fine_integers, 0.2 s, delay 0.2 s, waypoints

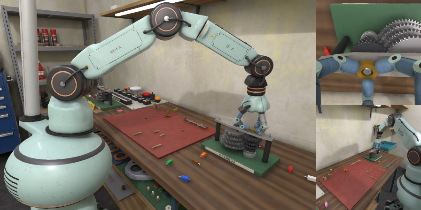R 404 -515 931, 11 -7 -99, 70 71 3, 26, tips 0 -23 131, 18 9 132, -17 9 131. Base. Camera -362 -630 1246, 76 58 -30, 61 -79 1
40364,-51521,93121,11485,27899,-331,2559,0,-2251,13147,1805,910,13174,-1745,906,13131,0,0,0

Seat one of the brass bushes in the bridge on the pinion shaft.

40396,-51529,93536,11371,27600,-282,1073,0,-1464,12759,630,309,12403,-818,337,12535,10,26,-3
